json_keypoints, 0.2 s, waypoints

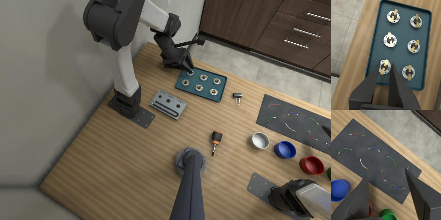R 331 -331 125, 49 21 -84, 74 -61 28, 75. L 344 180 37, 10 -54 -84, -98 -18 -1, 22. Camera -109 32 623, 35 22 -91, 53 -85 0
{"right": {"points": [272.3, -356.5, 226.1, 296.4, -301.8, 111.7, 366.6, -360.1, 138.1]}, "left": {"points": [331.2, 244.4, 137.6, 323.0, 176.3, 36.9, 364.3, 183.8, 37.2]}}

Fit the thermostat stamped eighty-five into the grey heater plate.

{"left": {"points": [330.9, 244.4, 137.1, 322.4, 176.3, 36.4, 363.7, 183.9, 36.6]}}
